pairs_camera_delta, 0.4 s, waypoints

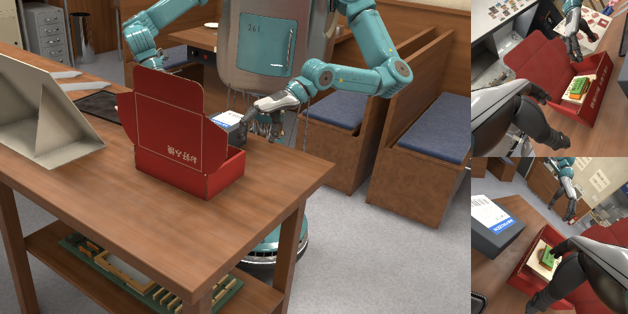R -183 -112 1232, -6 88 48, 75 35 -56, 96, tips 15 -12 123, 21 105 124, 4 105 125. L 55 -53 1129, -30 88 36, 85 8 52, 80, tips 15 1 125, 21 -94 126, 4 -94 125. Base. Camera 630, 6 -87 -48

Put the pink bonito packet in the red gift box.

R: position x=-83 y=-61 z=+104 rotation rx=+0.2 ry=+6.1 rz=+2.8 thumb thumb_x=+0 thumb_y=+0 thumb_z=+0 index index_x=+0 index_y=+0 index_z=+1 middle middle_x=+0 middle_y=+0 middle_z=+0 | L: position x=+0 y=+1 z=+0 rotation rx=+0.0 ry=+0.0 rz=-0.1 grip=-1 thumb thumb_x=+0 thumb_y=+0 thumb_z=+0 index index_x=+0 index_y=+0 index_z=+0 middle middle_x=+0 middle_y=+0 middle_z=+0 | base forward=+0 left=+0 turn_left=+0.0
